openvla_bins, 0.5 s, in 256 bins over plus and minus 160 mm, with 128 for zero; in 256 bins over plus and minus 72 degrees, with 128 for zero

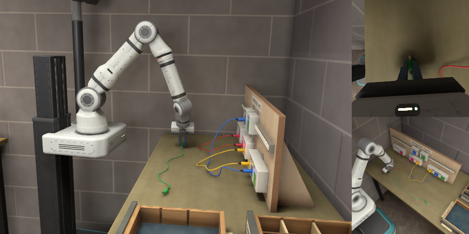R 35 132 1602, 1 80 60, 100 3 -6, 12. Base. Camera 476, 2 -98 -21

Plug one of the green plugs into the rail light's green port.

142 85 102 128 147 132 1 128 128 128
